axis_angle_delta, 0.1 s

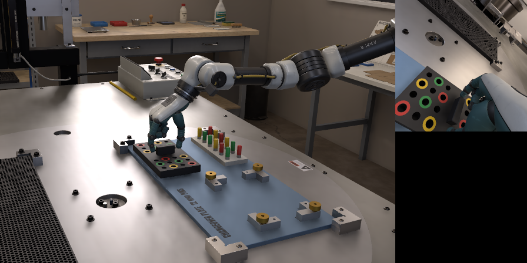R 436 -738 55, 0 0 -100, 84 -55 0, 40, tips 15 9 124, 15 84 126, 6 43 74, -10 40 66, -22 39 60. Base. Camera 1471 -52 533, -82 -47 -33, -51 86 4

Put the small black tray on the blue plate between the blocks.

position: 0.0 0.0 0.0; gripper: 3.3; thumb: 0.0 0.5 0.0; index: 0.0 -0.4 0.0; middle: 0.0 0.0 0.0; ring: 0.0 0.0 -0.1; little: 0.0 0.0 -0.1
base: 0.0 0.0 0.0
